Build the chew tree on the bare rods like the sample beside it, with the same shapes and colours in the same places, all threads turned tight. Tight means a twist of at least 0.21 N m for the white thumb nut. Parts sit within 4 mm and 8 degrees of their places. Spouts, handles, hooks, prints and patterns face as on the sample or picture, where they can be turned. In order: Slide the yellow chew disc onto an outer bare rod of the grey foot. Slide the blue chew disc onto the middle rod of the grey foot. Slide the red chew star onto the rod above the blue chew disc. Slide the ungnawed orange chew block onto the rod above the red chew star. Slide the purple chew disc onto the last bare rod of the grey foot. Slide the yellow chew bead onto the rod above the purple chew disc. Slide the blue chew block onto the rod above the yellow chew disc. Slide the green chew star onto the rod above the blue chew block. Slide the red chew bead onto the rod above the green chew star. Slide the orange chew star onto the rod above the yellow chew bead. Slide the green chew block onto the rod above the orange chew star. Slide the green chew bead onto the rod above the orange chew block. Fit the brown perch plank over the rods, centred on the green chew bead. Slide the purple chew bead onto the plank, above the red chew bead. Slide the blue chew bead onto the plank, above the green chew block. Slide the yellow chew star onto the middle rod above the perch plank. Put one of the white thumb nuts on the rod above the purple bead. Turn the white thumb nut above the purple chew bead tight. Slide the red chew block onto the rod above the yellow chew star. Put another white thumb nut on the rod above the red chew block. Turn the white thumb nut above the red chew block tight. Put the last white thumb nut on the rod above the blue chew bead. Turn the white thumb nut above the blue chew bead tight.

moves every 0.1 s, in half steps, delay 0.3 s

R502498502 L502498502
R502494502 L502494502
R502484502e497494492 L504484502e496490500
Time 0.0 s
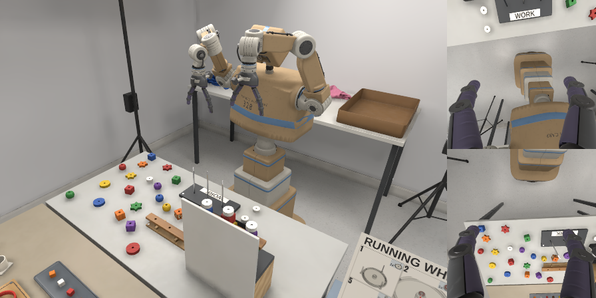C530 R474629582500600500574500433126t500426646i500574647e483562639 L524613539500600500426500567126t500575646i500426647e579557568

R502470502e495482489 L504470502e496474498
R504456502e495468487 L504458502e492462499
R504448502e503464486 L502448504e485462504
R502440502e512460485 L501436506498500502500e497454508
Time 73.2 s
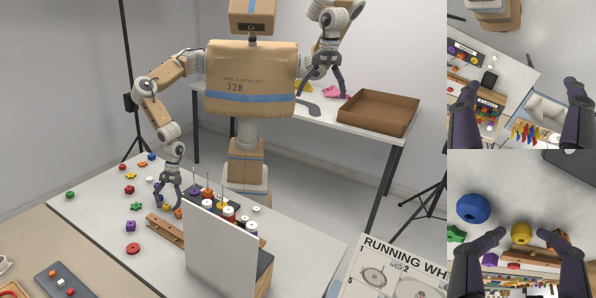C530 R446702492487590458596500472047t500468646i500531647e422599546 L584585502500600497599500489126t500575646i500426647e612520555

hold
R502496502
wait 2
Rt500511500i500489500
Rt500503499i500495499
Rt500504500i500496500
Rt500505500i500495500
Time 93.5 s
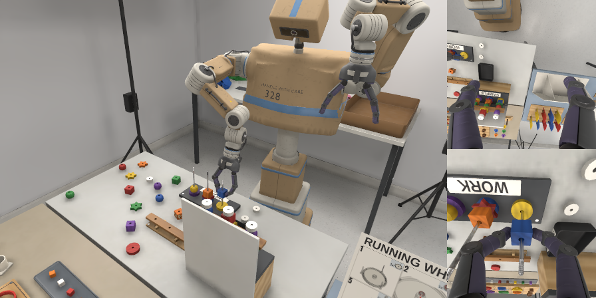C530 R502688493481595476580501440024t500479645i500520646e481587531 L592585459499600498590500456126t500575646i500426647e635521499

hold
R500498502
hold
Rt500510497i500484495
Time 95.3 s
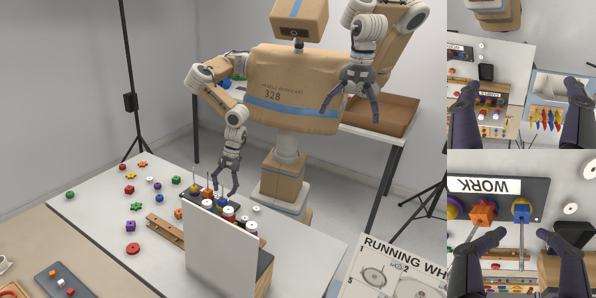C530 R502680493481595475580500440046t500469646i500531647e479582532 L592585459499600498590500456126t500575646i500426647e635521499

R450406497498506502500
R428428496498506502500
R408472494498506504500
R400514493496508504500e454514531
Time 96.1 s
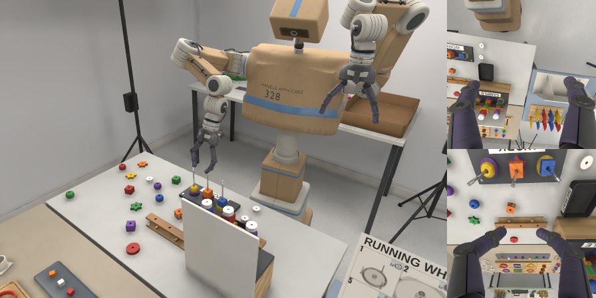C530 R476656491476593473574500433046t500469646i500531647e464564546 L592585459499600498590500456126t500575646i500426647e635521499

R399550505494508503500
R398546511494508503500e462552532
R398544515496508504500
R398546515496506504500
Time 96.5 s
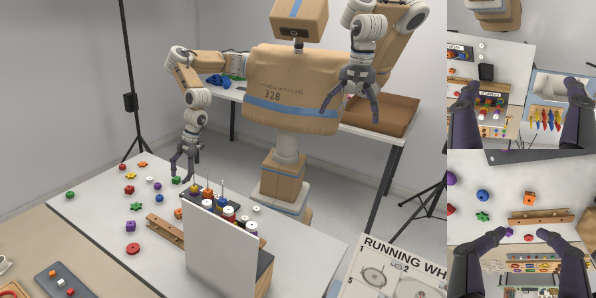C530 R455667490472592472570500429046t500469646i500531647e457573551 L592585459499600498590500456126t500575646i500426647e635521499

R400546513498504504500e479552528
R404548514498504504500e488552517
R406552512e497554510
R414558511498502504500e504562502
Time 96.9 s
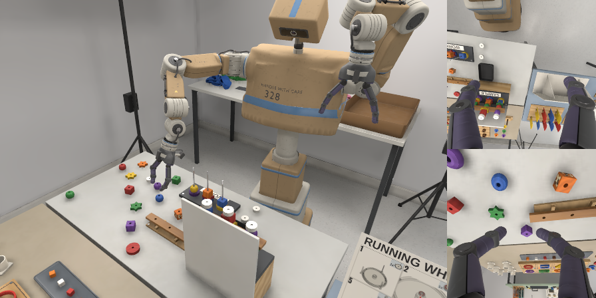C530 R434677493469591472567500426046t500469646i500531647e451582558 L592585459499600498590500456126t500575646i500426647e635521499

R441556510
R467548506
R488526503
R500508500
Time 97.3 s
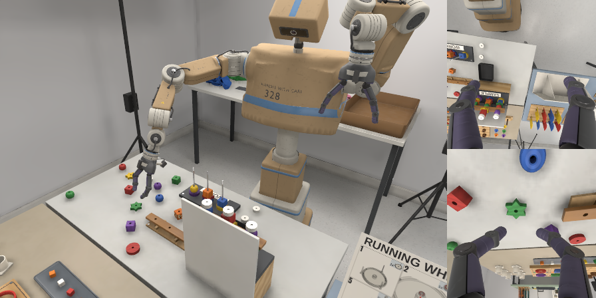C530 R416689495467590472566501424046t500469646i500531647e450594559 L592585459499600498590500456126t500575646i500426647e635521499

R504498500
hold
hold
hold
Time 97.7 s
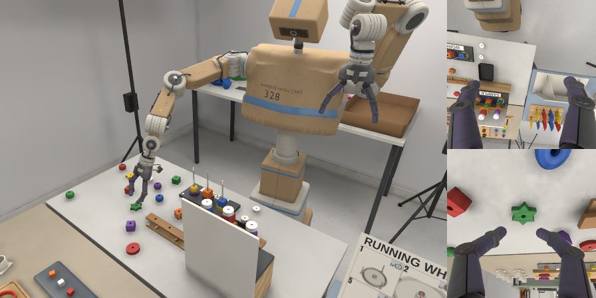C530 R414693495467590472566501425046t500469646i500531647e452597559 L592585459499600498590500456126t500575646i500426647e635521499

R504494500
R506494501
hold
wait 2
R504510500
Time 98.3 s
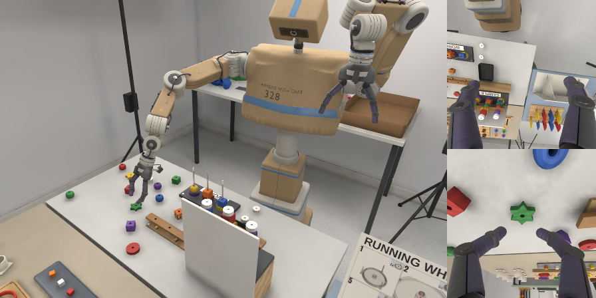C530 R414693495466590472566501425046t500469646i500531647e452597559 L592585459499600498590500456126t500575646i500426647e635521499

R504524500498502500500
R504530500
R504528502500500500500
R504524502
R502520502
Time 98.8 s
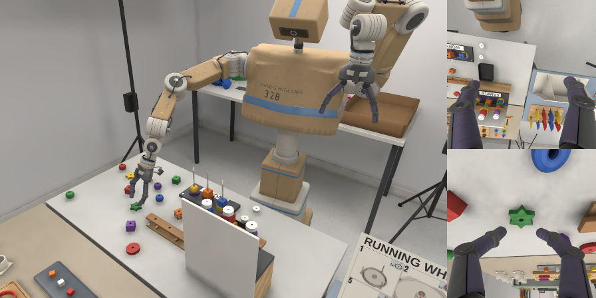C530 R414697495467590471565500424046t500469646i500531647e453599558 L592585459499600498590500456126t500575646i500426647e635521499

hold
R504500502
hold
hold
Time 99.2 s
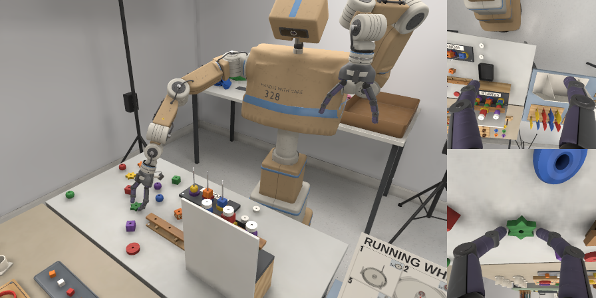C530 R414702495467590472565500424046t500469646i500531647e455604556 L592585459499600498590500456126t500575646i500426647e635521499

R502496502
hold
Rt500511500i500489500
Rt500503500i500495499
Rt500503500i500497500
Rt500501500i500499500
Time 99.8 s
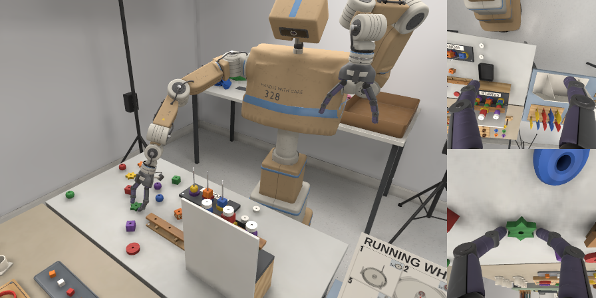C530 R414702495467590471565500424045t500469646i500530647e455605556 L592585459499600498590500456126t500575646i500426647e635521499

Rt500507499i500490498
Rt500512497i500482495
Rt500514496i500479493
Rt500514495
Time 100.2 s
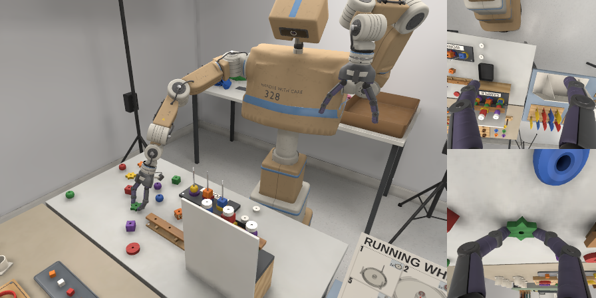C530 R414702495467590471565500424034t500475646i500525646e455605556 L592585459499600498590500456126t500575646i500426647e635521499

R504478502t500515495i500480493
R508448503
R516418502
R532398503500498500500e472424519
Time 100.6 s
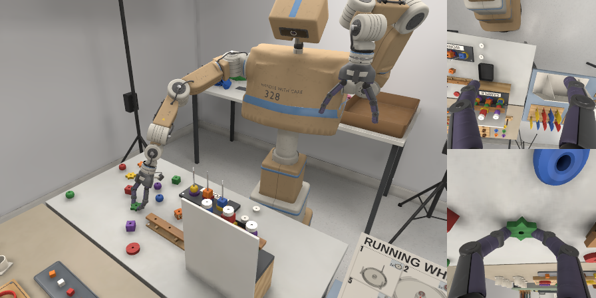C530 R415701495467590471565500424029t500477646i500522646e455604556 L592585459499600498590500456126t500575646i500426647e635521499

R552396502500496500500
R572404502500496500500
R590424502502494498500
R605438499502492498500
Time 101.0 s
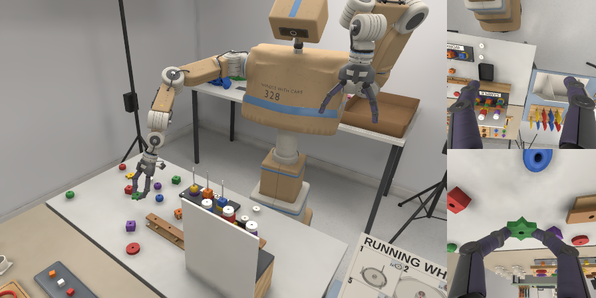C530 R419685495467590471566500425029t500477646i500522646e450593560 L592585459499600498590500456126t500575646i500426647e635521499

R613452500502490500500
R617460501500490500500e517476470
R617462501500490500500e524476462
R619462499502490498500e533472453
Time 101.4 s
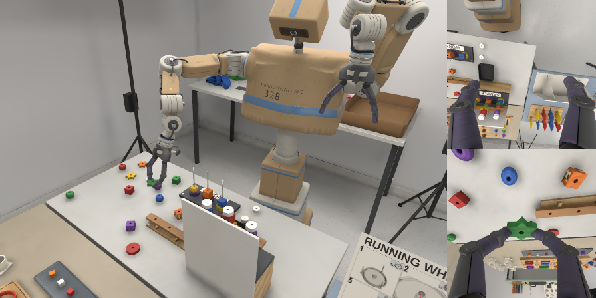C530 R437671495468590469570500428029t500477646i500522646e448582563 L592585459499600498590500456126t500575646i500426647e635521499

R617460499502490498500
R619458499502490498500e550462443
R619458499500490500500e563452438
R619462499500492500500e579440436
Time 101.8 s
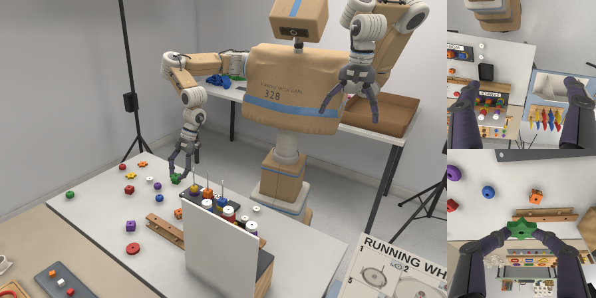C530 R463663494471590467575500434029t500477646i500522646e454576554 L592585459499600498590500456126t500575646i500426647e635521499

R617476501502494500500e589446437
R615496500502496500500e597466438
R599518501500496500500e584498447
R570536502
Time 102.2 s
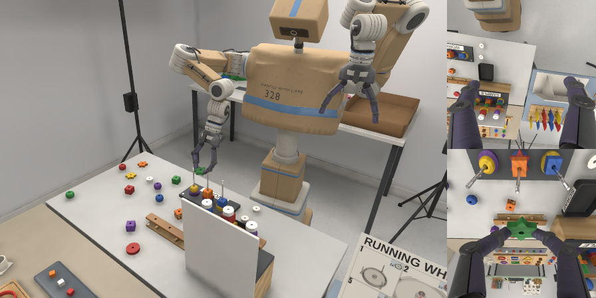C530 R484656493473589465579500438029t500477646i500522646e464567545 L592585459499600498590500456126t500575646i500426647e635520499

R536534502500498498500
R514516503
R502502504
hold
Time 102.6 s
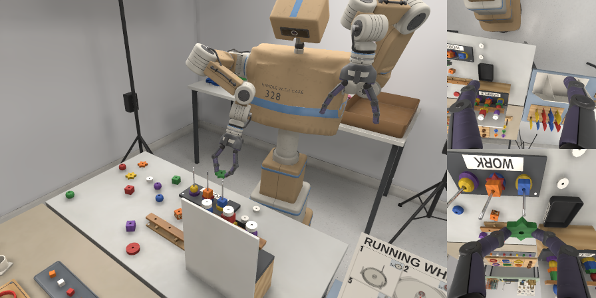C530 R502662493473590465580500440029t500477646i500522646e482567533 L592586458499600498590500456126t500575646i500426647e635521499

hold
hold
hold
R498498504
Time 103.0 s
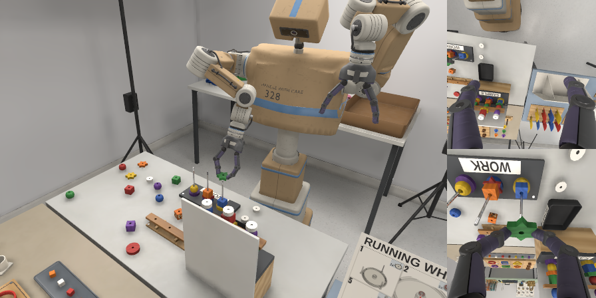C530 R502662493474590464580500440029t500477646i500522646e482567533 L592585459499600498590500456126t500575646i500426647e635521499

hold
hold
R500498502
hold
R500500502
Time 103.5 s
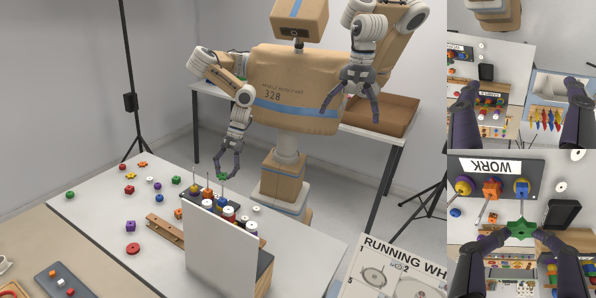C530 R502662493474590464580500441029t500477646i500522646e482567533 L592585459499600498590500456126t500575646i500426647e635521499

R500510504
R500522504
R500534502
R500544502
R500562502
R500578504
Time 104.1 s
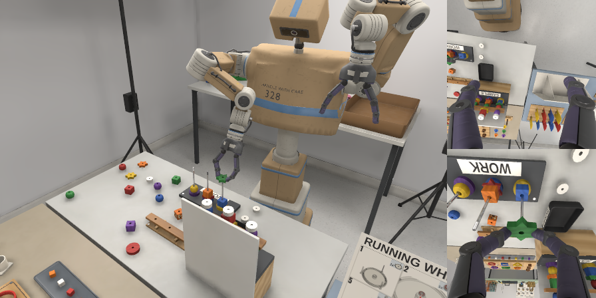C530 R502667493474590465580500440029t500477646i500522646e482571532 L592585459499600498590500456126t500575646i500426647e635521499

R502576504e509556489
R500566504
R500544502
R500526502e496532504
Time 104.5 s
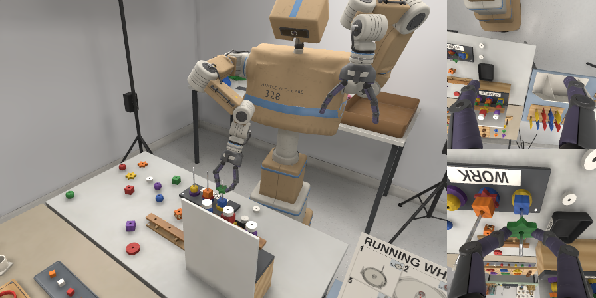C530 R502682493474590465580500440029t500477646i500522646e483582530 L592585459499600498590500456126t500575646i500426647e635521499

R502508502e494518503
R500500504
R500498504
hold
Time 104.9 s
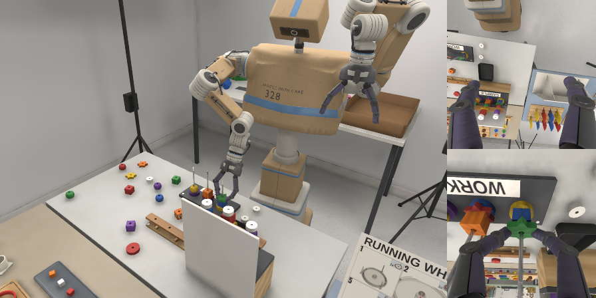C530 R502689493474590465580500440029t500477646i500522646e484587530 L592585459499600498590500456126t500575646i500426647e635520499

Rt500511497i500484495
Rt500504499i500495499
R500496502t500499500i500501500
R500494502t500497500i500503500
R500492502t500495500i500504500
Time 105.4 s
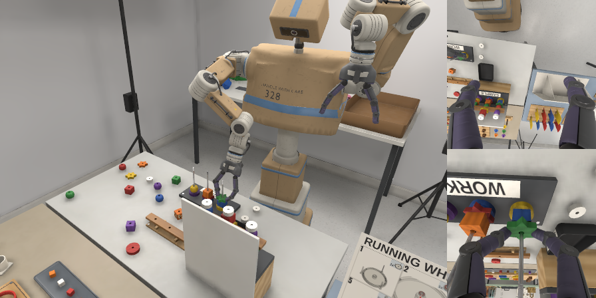C530 R502689493474590464580500440030t500476646i500523646e483588530 L592585459499600498590500456126t500575646i500426647e635521499

R502492504t500491500i500509500
R502488504t500493500i500508500
R500480502i500505500
R500470502
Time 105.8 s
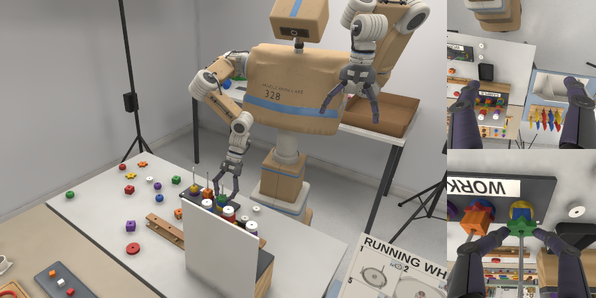C530 R502688493474590464580500441038t500472646i500526647e483588530 L592585459499600498590500456126t500575646i500426647e635521499

R500452502
R498432504
R493410507
R487396511e484418518
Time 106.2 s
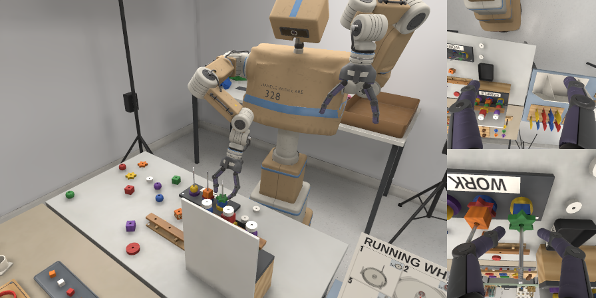C530 R502682493474590464580500441050t500466646i500533647e482584530 L592585459499600498590500456126t500575646i500426647e635521499

R476394519e479404530
R463404530e469406543
R441432546e448434555
R421464558e429466565
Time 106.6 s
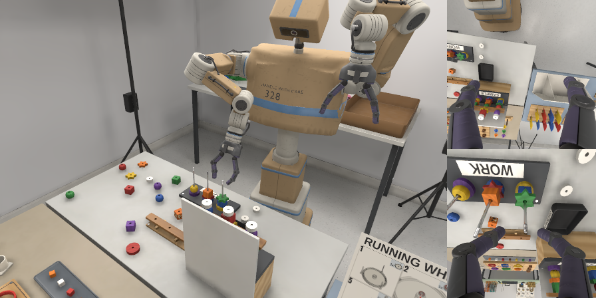C530 R500665494474590464581499441050t500466646i500533647e480573533 L592585459499600498590500456126t500575646i500426647e635521499

R413500563e416504567
R413522563e412532571
R411530563
R411528561
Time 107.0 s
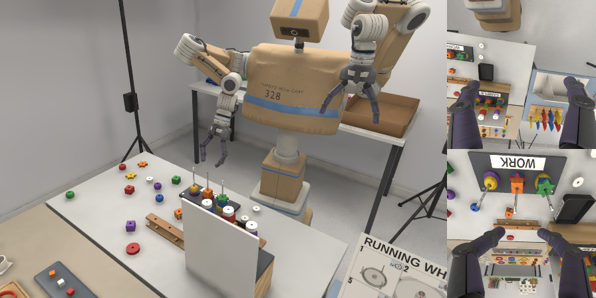C530 R485655505474590464581499441050t500466646i500533647e465559547 L592585459499600498590500456126t500575646i500426647e635521498

R411524559
R409524559e430560627
R405522556e443564639
R402520554
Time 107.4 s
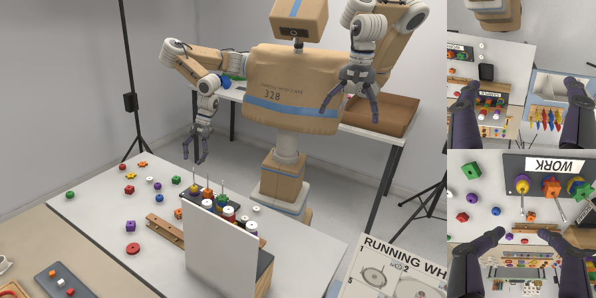C530 R467661517474590464581499441050t500466646i500533647e448567567 L592585459499600498590500456126t500575646i500426647e635521499

R402518554
R406518552
R406518552
R406520552
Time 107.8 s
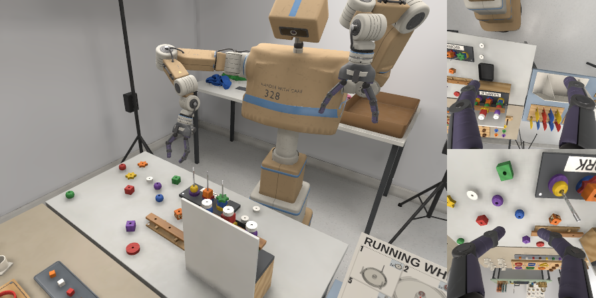C530 R449665527474590464580499440050t500466646i500533647e440576589 L592585459499600498590500456126t500575646i500426647e635520498

R406522554
R406524554
R408524552
R408526554
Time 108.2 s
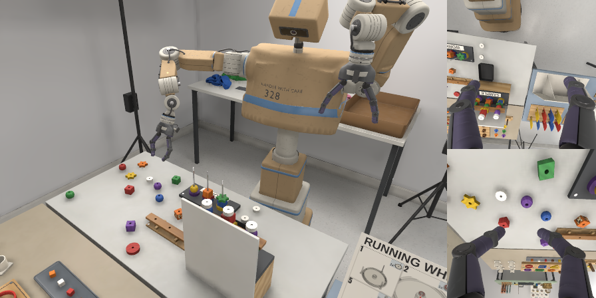C530 R427671539474590465580499440050t500466646i500533647e441584614 L592585459499600498590500456126t500575646i500426647e635521498

R408526554
R410526553
R410528553
R410534553
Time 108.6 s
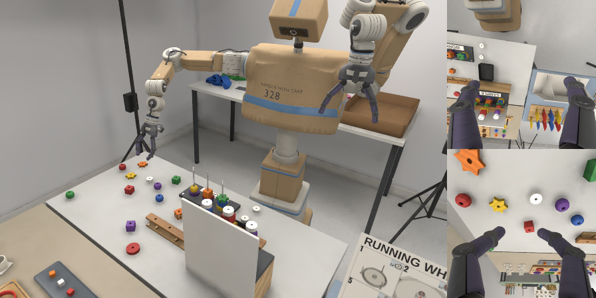C530 R410676549475590464580499441050t500466646i500533647e443586620 L592585459499600498590500456126t500575646i500426647e635521498

R414538549
R421544546
R444546534
R466544520
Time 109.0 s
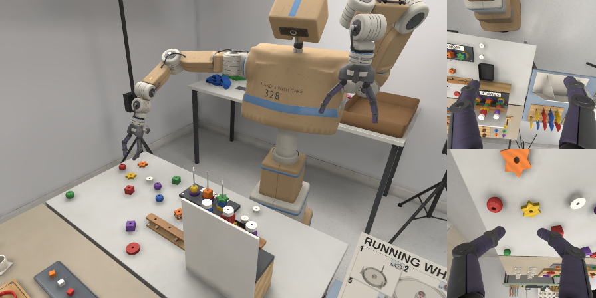C530 R391683560475590464581499441050t500466646i500533647e443587618 L592585459499600498590500456126t500575646i500426647e635521498

R487526511
hold
hold
hold
